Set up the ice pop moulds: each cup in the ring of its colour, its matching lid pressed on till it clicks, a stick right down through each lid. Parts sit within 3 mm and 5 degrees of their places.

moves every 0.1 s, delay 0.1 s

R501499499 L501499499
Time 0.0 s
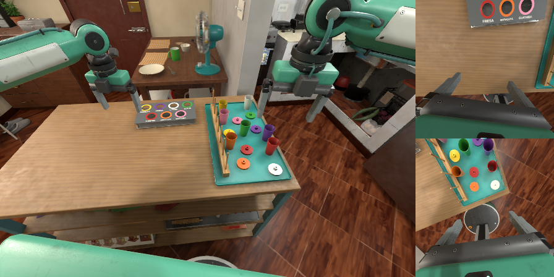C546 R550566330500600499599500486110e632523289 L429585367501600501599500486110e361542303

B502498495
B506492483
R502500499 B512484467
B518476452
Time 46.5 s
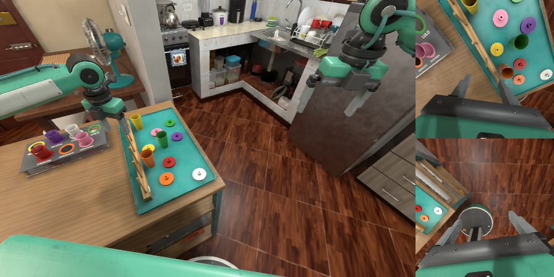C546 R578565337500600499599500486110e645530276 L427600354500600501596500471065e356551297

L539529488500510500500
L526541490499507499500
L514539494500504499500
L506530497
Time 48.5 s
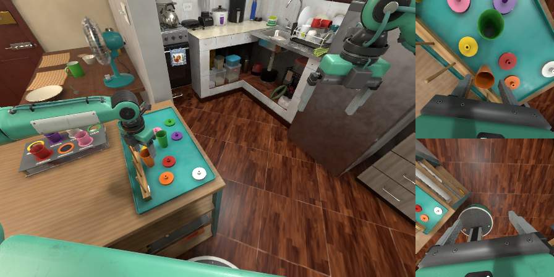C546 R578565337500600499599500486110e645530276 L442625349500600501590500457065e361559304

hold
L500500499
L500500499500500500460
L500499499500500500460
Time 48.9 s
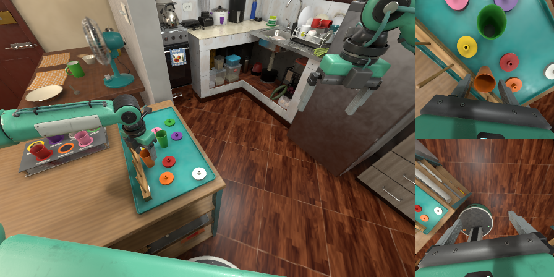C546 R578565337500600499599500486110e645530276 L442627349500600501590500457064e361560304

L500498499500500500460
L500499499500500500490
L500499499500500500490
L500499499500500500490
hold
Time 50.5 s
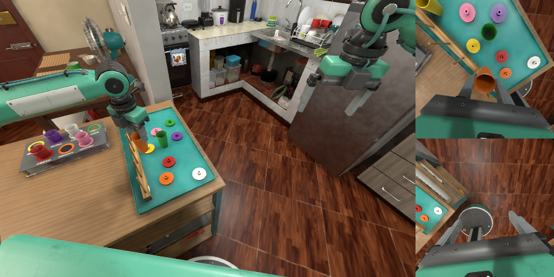C546 R578566337500600499599500486110e645530276 L442600349500600501590500457046e360552303

L464466505500502500500
L453483507500502500500
L446497508500503500500
L445505508500503501500
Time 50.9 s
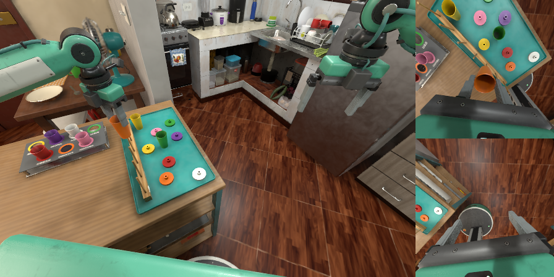C546 R578566337500600499599500486110e645530276 L425586352501600500589500454046e353549291

L446508507500503501500
L445508508500503501500
L446508508500503500500
L446508508500503500500
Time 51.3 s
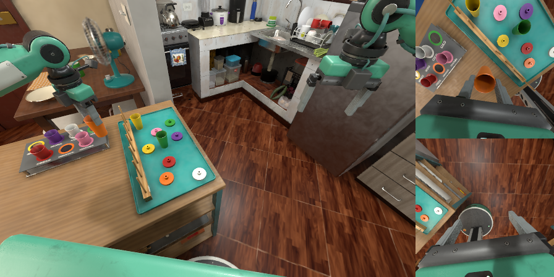C546 R578566337500600499599500486110e645530276 L402589356500600500587500450046e347553280

L446508508500503500500
L446508508501503501500
L447508508501502501500
L447508508501502501500e498500492
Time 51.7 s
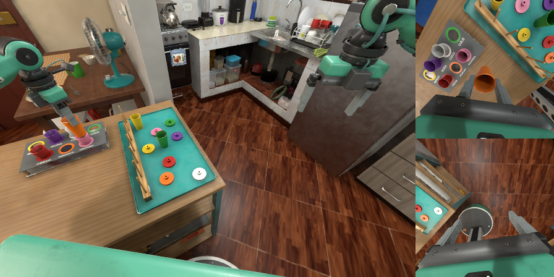C546 R578566337500600499599500486110e645530276 L379593360500600500584500446046e344555273

L448512508500503500500e499500495
L451518507500503500500e500501498
L460530506e500503500
L471539505501501501500
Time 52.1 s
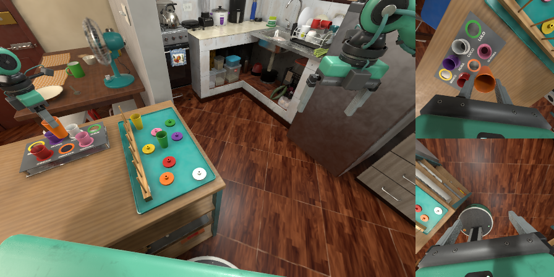C546 R578566337500600499599500486110e645530276 L357600364501600500582499443046e344555271

L484538503
L494530501501501501500
L500516499
L501504499
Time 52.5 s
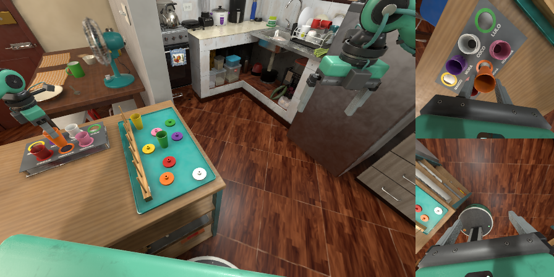C546 R578566337500600499599500486110e645530276 L350615365500600500581500442046e344557271

hold
hold
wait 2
L502498499
hold
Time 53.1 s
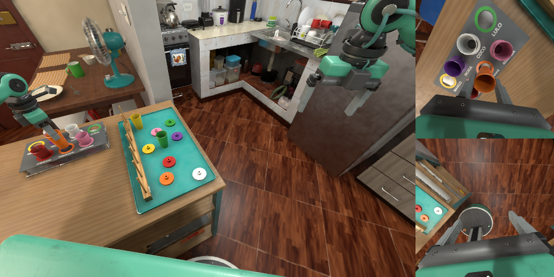C546 R578566337500600499599500486110e645530276 L350616365500600501581500442046e344557271

hold
hold
L501505499
L501512499
L500520499
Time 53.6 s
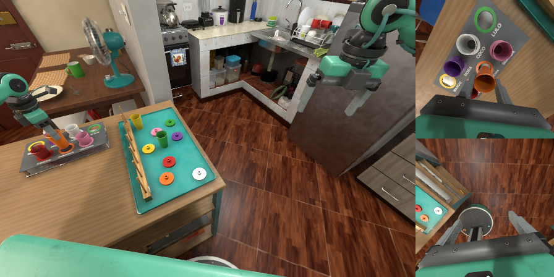C546 R578566337500600499599500486110e645530276 L350616365500600501581500442046e344557271

L500524499
L500522499
L501515499500500500516
L501506499
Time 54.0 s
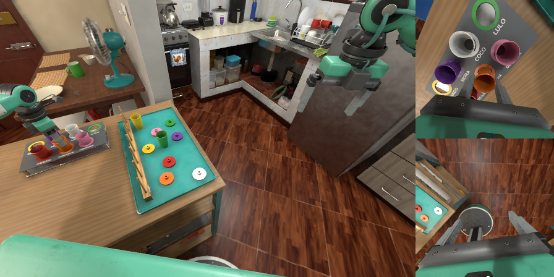C546 R578566337500600499599500486110e645530276 L350627365500600500581500442046e344559272

hold
hold
hold
hold
L501487499
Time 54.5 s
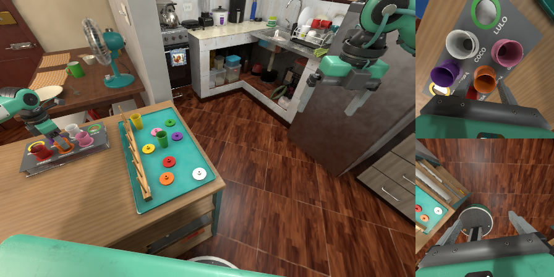C546 R578566337500600499599500486110e645530276 L350628365500600500581500442062e344559272

L503475499
L513465500
L525462501
L538467503
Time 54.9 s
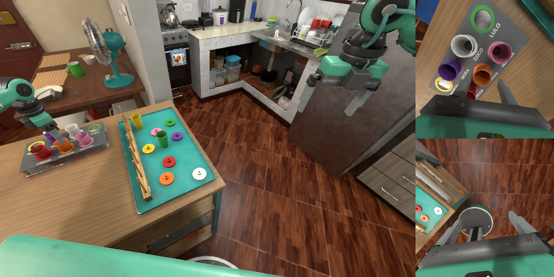C546 R578566337500600499599500486110e645530276 L355615366500600501581500442062e344557272

L547476505
Re499499501 L552484505e507494519
L553488505
L554489505
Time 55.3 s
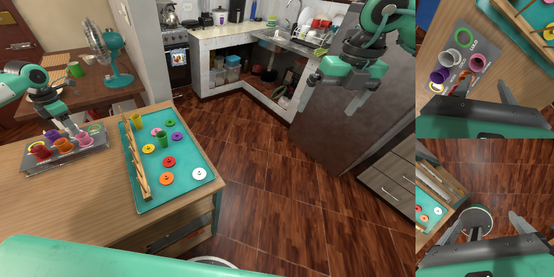C546 R578566337500600499599500486110e645530276 L376608368500600500582500442062e346555279

L555492504
L554494504500500500500
L554495505500500500503e515495529
L554495505
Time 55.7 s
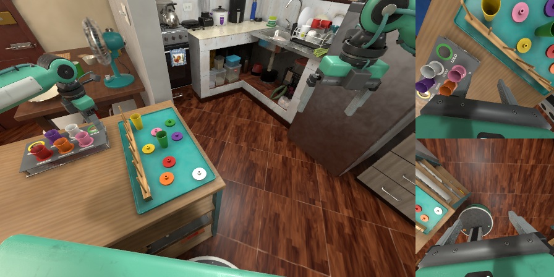C546 R578566337500600499599500486110e645530276 L396605370500600500582500442062e350555286

L554494505
L554495505
L554495505
L554495505e526493533
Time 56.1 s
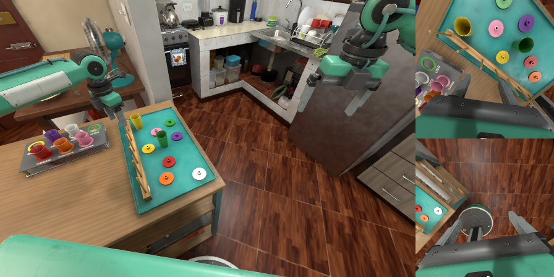C546 R578566337500600499599500486110e645530276 L422603372500600500582500442065e360553302

L554496505e528494533
L553501505e529499532
L550510504e531501531
L541526503e525508524
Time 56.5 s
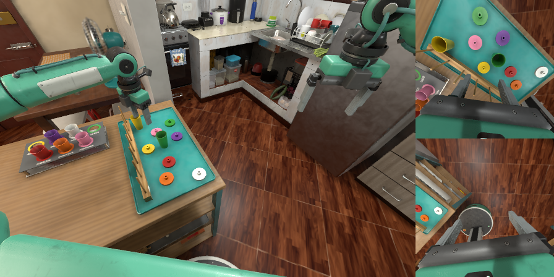C546 R578566336500600499599500486110e645530276 L444605374500600500582500442065e371551315

L531536503501500500500
L517536501
L506529499
L501515499
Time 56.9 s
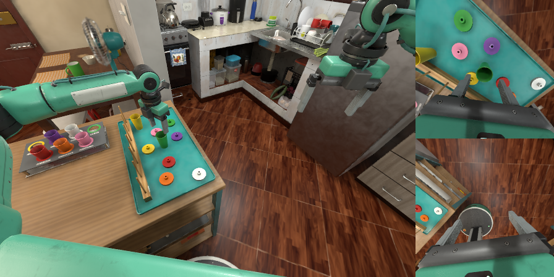C546 R578566336500600499599500486110e645530275 L453619375500600500582500442065e377557320

hold
hold
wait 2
L499499499
L498500499
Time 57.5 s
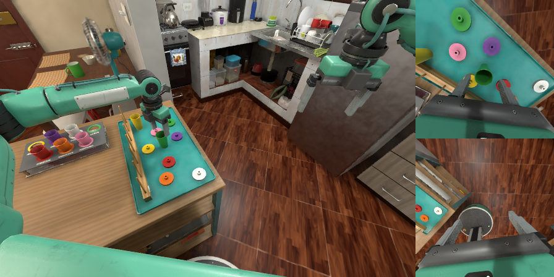C546 R578566336500600499599500486110e645530275 L453620375500600501582500442065e377558320

hold
hold
hold
L499506499
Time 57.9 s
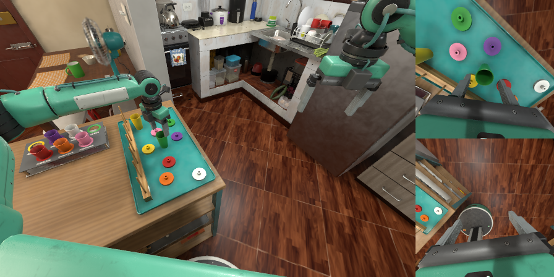C546 R578566336500600499599500486110e645530275 L452621375500600501582500442065e377558320

L499514499
L499518499
L499516499
L500509499
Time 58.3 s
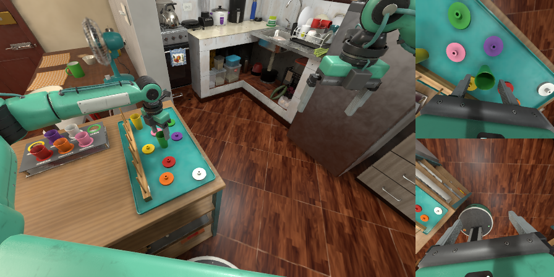C546 R578566336500600499599500486110e645530275 L452627375500600500582500442065e377561320

hold
hold
L500499499500500500460
L500499499500500500460
L500499499500500500460
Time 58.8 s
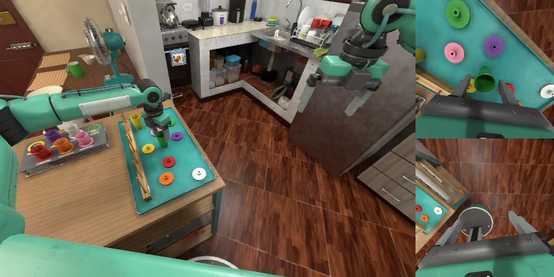C546 R578566336500600499599500486110e645530275 L452628375500600501582500442064e377561320

L500499499500500500460
L500499499500500500490
L500499499500500500490
L500499499500500500490
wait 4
L500487499
L499473499e499487500
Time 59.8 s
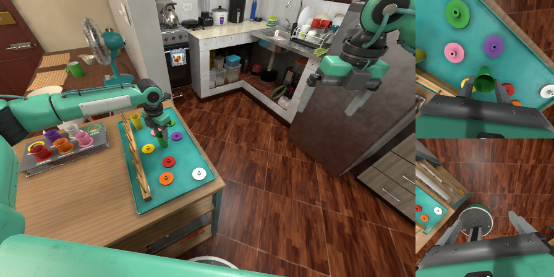C546 R578566336500600499599500486110e645530275 L452628375500600500582500442046e377561320

L497458499e497481498
Re499500502 L493450500e497480497
L484448503e495481495
L475452505e492484492
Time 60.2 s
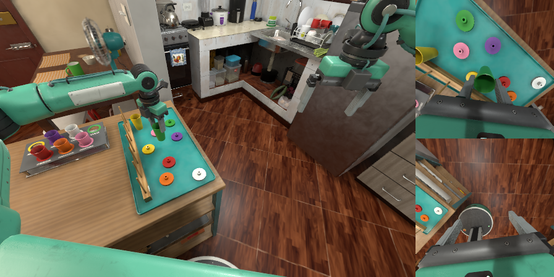C546 R578566336500600499599500486110e645530275 L450610375500600501582500442046e374553318

L466458507e488486488
L458466508
L453475510
L450482511
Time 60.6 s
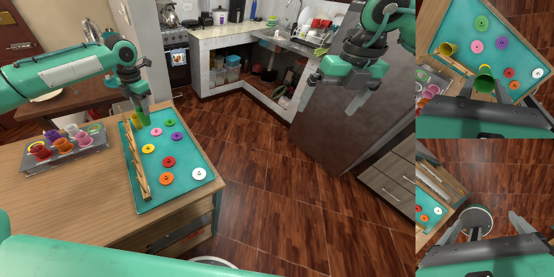C546 R578566336500600499599500486110e645530275 L435594379500600500582500442046e368548312

L447488511500500500500
L446493511e487499485
L446496511e490498488
L447498512
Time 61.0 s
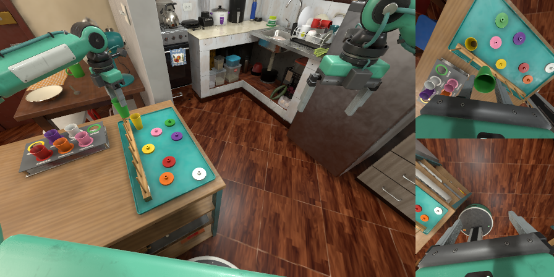C546 R578566336500600499599500486110e645530275 L412590385501600500582500442046e362548305

L447499512
L447499512
L447503511500500500500
L448508510e499502499
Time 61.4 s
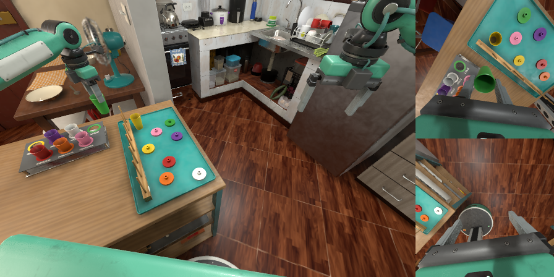C546 R578566336500600499599500486110e645530275 L389589390500600500582500442046e360549302

L452518510e501503502
L458528509
L469540507
L479545505
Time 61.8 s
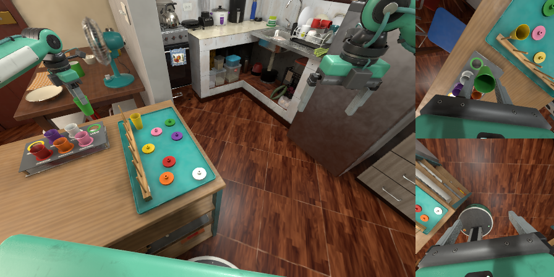C546 R578565336500600499599500486110e645530275 L370598395501600500582499442046e360552302

L489541502
L496530500
L501515499
L501504499
